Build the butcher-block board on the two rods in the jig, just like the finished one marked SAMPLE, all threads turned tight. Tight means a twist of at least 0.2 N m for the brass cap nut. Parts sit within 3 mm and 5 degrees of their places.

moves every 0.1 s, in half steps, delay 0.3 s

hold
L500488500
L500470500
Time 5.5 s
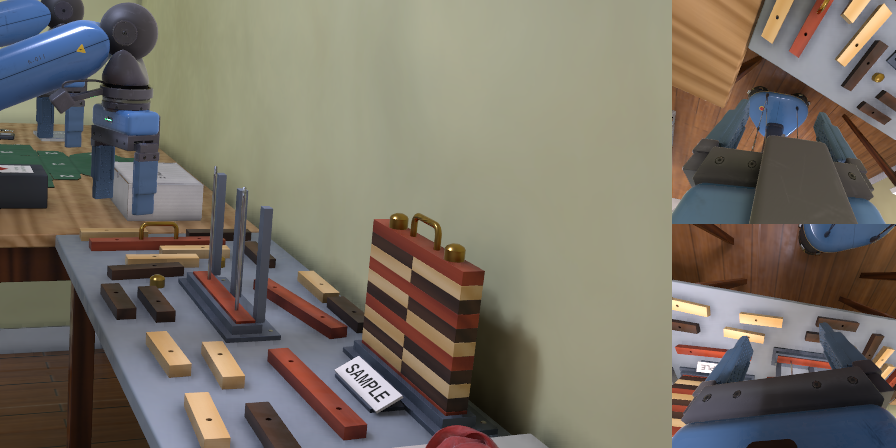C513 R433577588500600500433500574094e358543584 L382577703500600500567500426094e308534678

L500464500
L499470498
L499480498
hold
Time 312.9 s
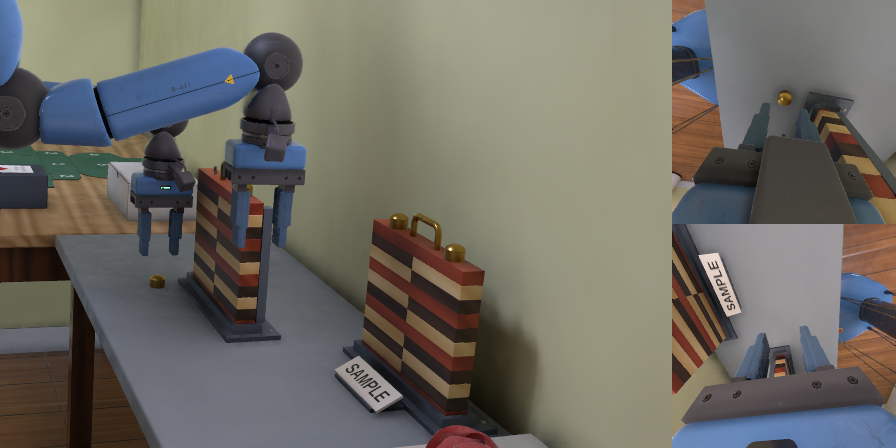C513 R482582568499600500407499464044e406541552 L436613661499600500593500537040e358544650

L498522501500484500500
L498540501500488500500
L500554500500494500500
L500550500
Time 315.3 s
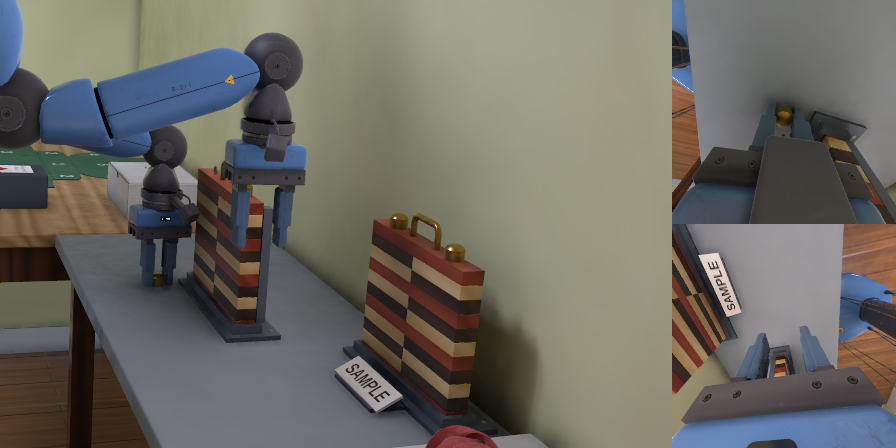C513 R482582568499600500407499464044e406541552 L436625662499600500587500549025e360543650

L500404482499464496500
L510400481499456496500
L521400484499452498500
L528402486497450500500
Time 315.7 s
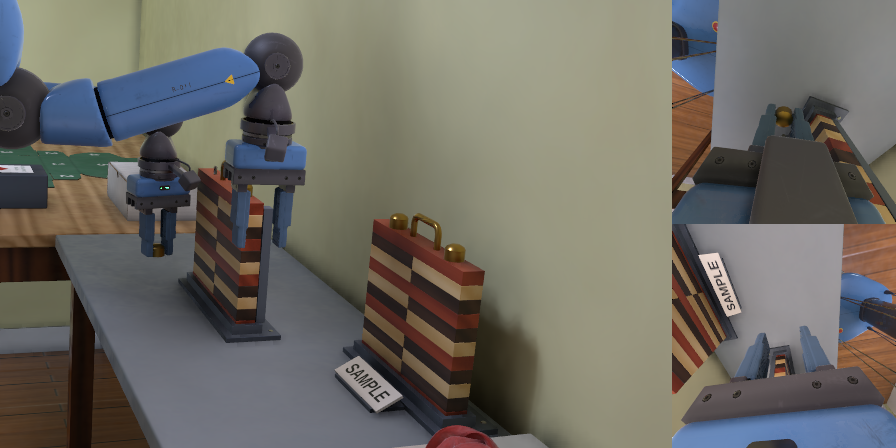C513 R482582568499600500407499464044e406541552 L435608660503600501580497559025e354544649

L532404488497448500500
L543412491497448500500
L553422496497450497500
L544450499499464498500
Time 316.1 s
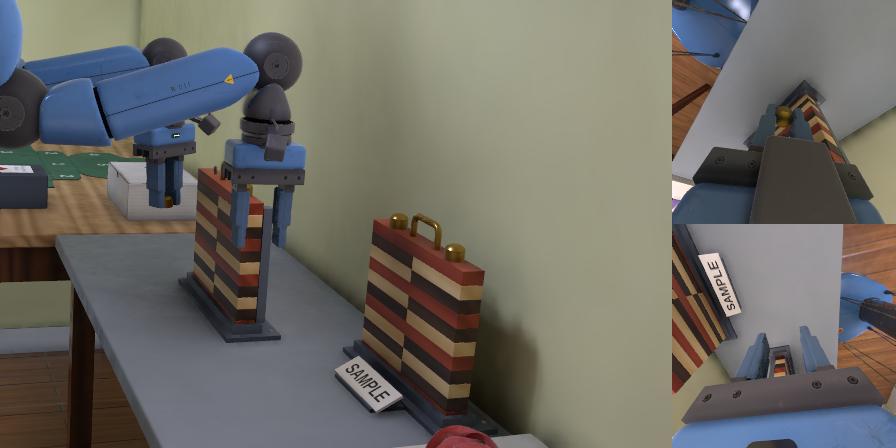C513 R482582568499600500407499464044e406541552 L440586656504600501553497584017e360543649

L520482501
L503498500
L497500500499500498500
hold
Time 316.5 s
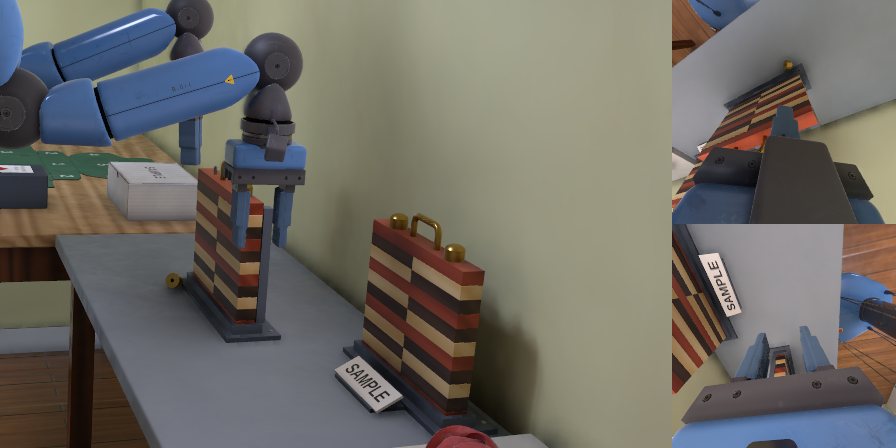C513 R482582568499600500407499464044e406541552 L449573656505600501526498597000e370540649

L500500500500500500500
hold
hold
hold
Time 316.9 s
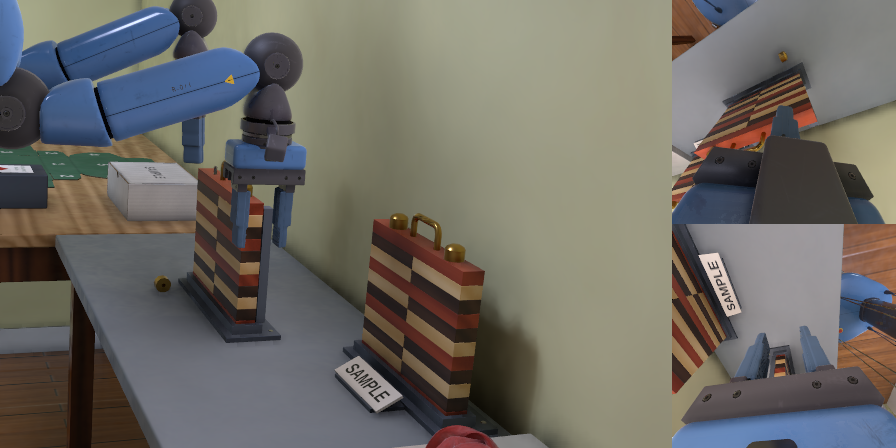C513 R482582568499600500407499464044e406541552 L449572656506600501525498597000e371540649

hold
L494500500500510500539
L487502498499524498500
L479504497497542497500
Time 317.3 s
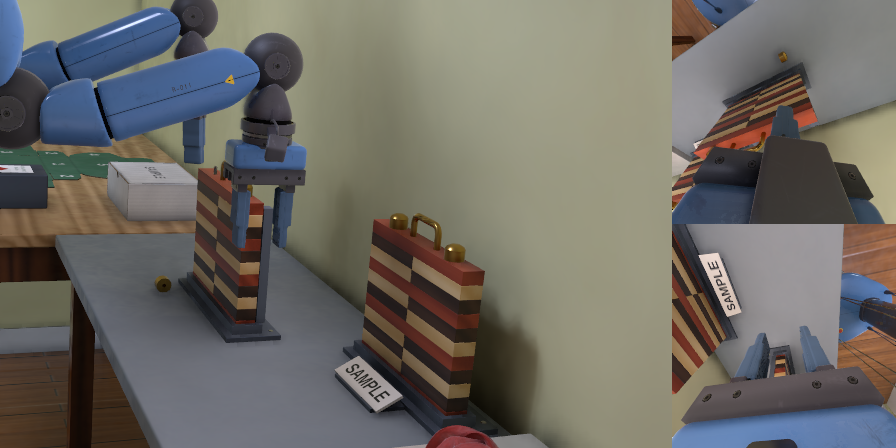C513 R482582568499600500407499464044e406541552 L449573656505600501525498597000e371540649

L473508497497560497500
L473514500497574497500
L476520500496580495500
L483526502496582493500
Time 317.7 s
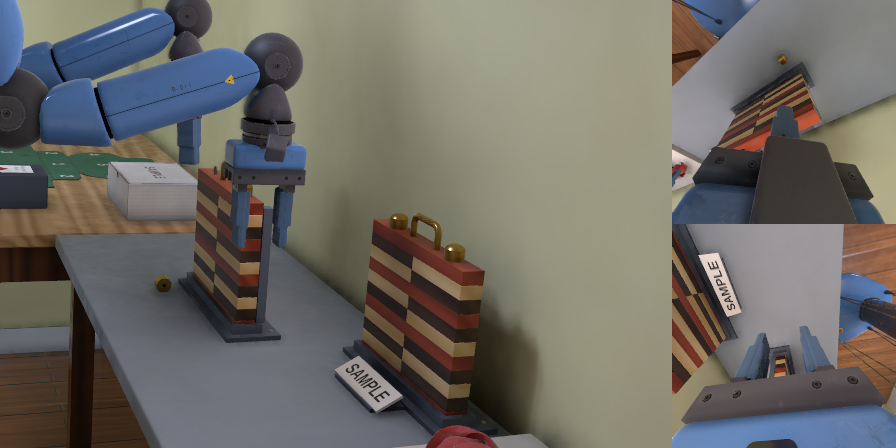C513 R482582568499600500407499464044e406541552 L446573655507600498548498588003e366542649

L488530505496582490500
L491534505498580489500
L495534507499580487500
L497538508498580486500
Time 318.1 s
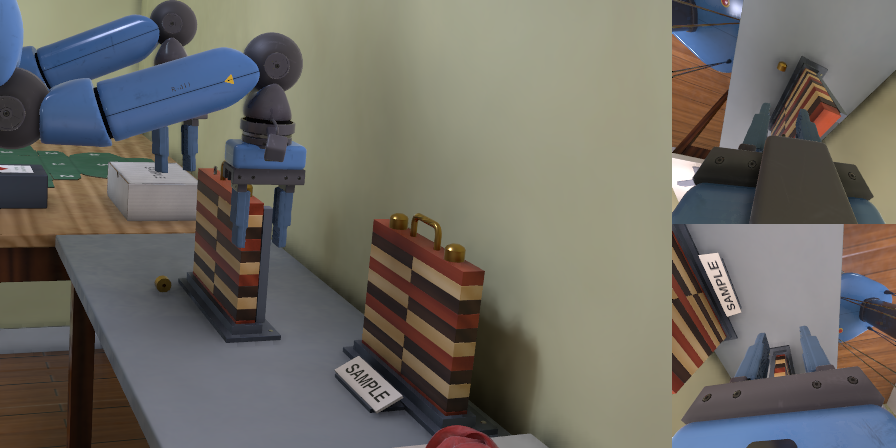C513 R482582568499600500407499464044e406541552 L442577655508599492586497552039e361543650

L499538508497580484500
L498536507497580481500
L497536508498578480500
L495536507499578477500
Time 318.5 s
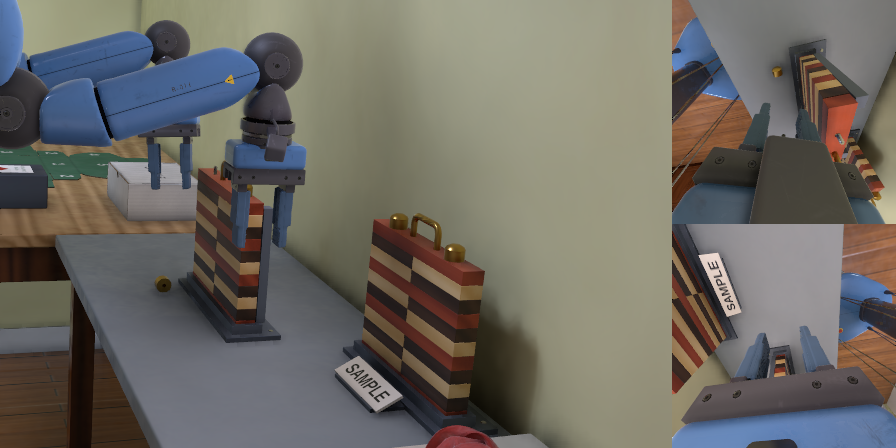C513 R482582568499600500407499464044e406541552 L440585657510598485599489493039e357544650

L494536505499578474500
L494534505499578472500
L494534505499576469500
L494534505499574469500
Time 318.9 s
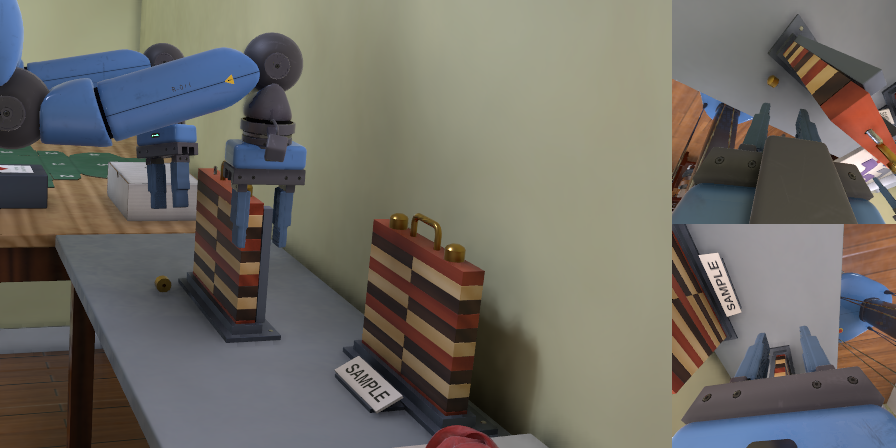C513 R482582568499600500407499464044e406541552 L439595658514596475569472433039e354544651

L494536505499574466500
L495534504499574463500
L495534504500572460500
L495534507499570456500
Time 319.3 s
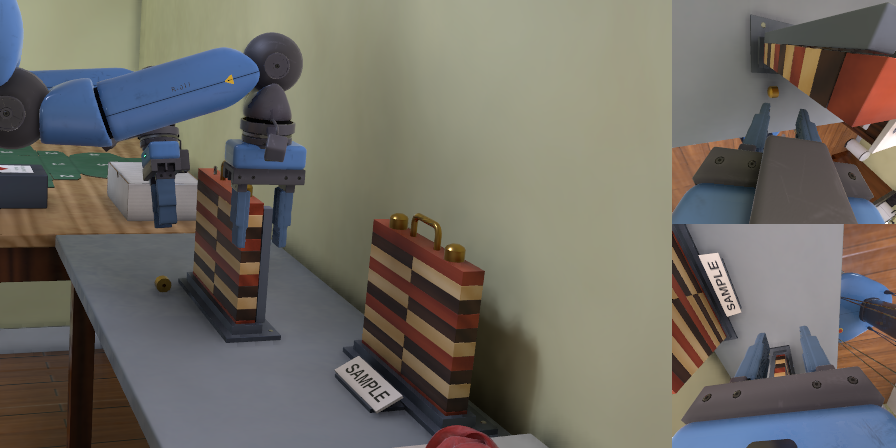C513 R482582568499600500407499464044e406541552 L438602659518592466522462410039e353544651

L495532507499568453500
L497530505499564450500
L495530504499560450500
L497526503500552455500
